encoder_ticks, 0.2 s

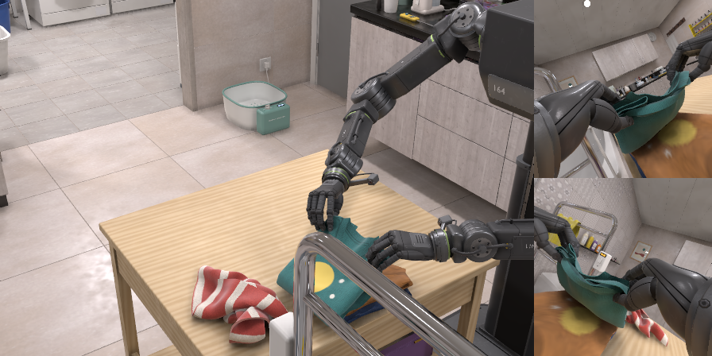R joints 38 33 -56 84 8 -5 56, 634 -63 948, 48 53 -70, 70 25 67, 4, tips 14 33 104, 20 49 106, 3 49 105, -11 44 102, -23 45 92. L joints 30 31 -45 86 30 -9 27, 631 77 949, 51 -52 -69, -71 21 -67, 4, tips 14 -31 105, 18 -48 106, 3 -47 106, -11 -42 103, -23 -42 92. Torso joints 792. Base. Camera 1429 870 1776, -49 -72 -50, -83 56 -1
2478,2423,1414,3000,2135,1990,2685,4,14,33,104,20,49,106,3,49,105,-11,44,102,-23,45,92,2395,2396,1538,3028,2392,1951,2353,4,14,-31,105,18,-48,106,3,-47,106,-11,-42,103,-23,-42,92,792,0,0,2048

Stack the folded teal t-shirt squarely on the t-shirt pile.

2458,2430,1430,3026,2126,1981,2681,0,16,54,94,17,35,100,4,45,103,-11,44,102,-23,45,92,2369,2398,1560,3059,2374,1938,2349,0,14,-43,100,17,-39,103,3,-42,104,-11,-41,103,-23,-42,92,792,0,0,2048
